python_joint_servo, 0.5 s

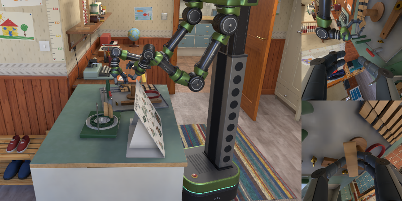R joints 6 29 77 28 -97 154, 611 -213 107, -42 12 -90, -78 -56 29, 20, tips 0 -19 144, 12 17 146, -12 18 146. L joints -7 20 112 20 -109 -59, 618 11 277, 34 -85 -41, 3 45 -89, 29, tips 0 24 146, 12 -23 146, -12 -23 146. Torso joints 640. Base. Camera 993 1627 790, -28 -88 -39, -95 30 2
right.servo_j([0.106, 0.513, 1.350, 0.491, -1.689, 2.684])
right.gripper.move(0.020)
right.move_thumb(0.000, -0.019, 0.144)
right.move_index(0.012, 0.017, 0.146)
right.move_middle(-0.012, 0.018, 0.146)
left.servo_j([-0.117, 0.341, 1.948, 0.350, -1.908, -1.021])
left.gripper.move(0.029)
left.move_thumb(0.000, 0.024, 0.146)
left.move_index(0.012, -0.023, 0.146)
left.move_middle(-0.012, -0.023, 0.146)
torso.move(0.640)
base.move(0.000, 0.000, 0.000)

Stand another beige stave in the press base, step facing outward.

right.servo_j([-0.024, 0.639, 1.133, 0.643, -1.859, 2.610])
right.gripper.move(0.005)
right.move_thumb(0.000, 0.007, 0.132)
right.move_index(0.012, -0.004, 0.137)
right.move_middle(-0.012, -0.004, 0.137)
left.servo_j([-0.285, 0.067, 2.114, 0.447, -1.868, -0.181])
left.move_index(0.012, -0.022, 0.146)
